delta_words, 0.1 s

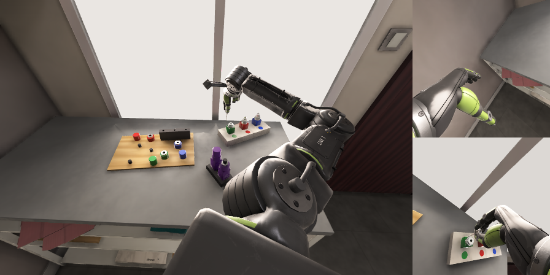R 96 402 656, 3 100 8, 1 -8 100, 5, tips 15 37 124, 24 55 126, 7 58 125, -10 41 60, -21 41 53. L -548 343 73, 0 100 0, 89 0 -46, 96, tips 15 12 123, 21 -106 124, 4 -106 125, -13 -107 122, -28 -104 102. Base. Head -63 41. Camera 575, 0 66 75, 100 0 0

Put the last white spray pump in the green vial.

R right 20 down 7 near 1 tipaway 1 cw 2 close 5t500506498i499497499m500497499r500500500l500500501 L right 0 tipaway 0 B500500500 E500500
